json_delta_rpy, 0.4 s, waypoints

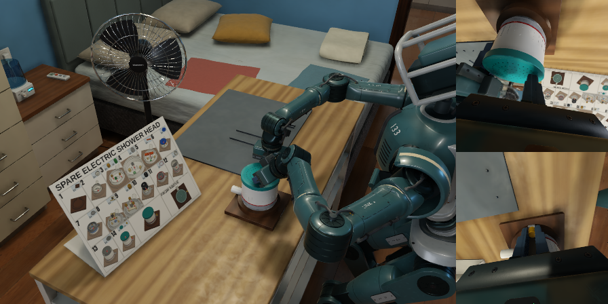R 460 98 875, 0 0 -100, -100 -6 0, 13. L 454 216 953, 61 -21 -76, 33 95 0, 0. Base. Camera 77 1101 1802, 37 -70 -61, -88 -47 0

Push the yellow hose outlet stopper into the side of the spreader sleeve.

{"right": {"position": {"x": 0.3, "y": -0.3, "z": -20.7}, "rotation": {"roll": -0.1, "pitch": 0.2, "yaw": 0.0}, "grip": 0.00}, "left": {"position": {"x": 0.0, "y": -0.1, "z": -13.0}, "rotation": {"roll": 0.2, "pitch": 0.4, "yaw": 0.0}}, "base": {"forward": -0.1, "left": -0.1, "turn_left": 0.0}}
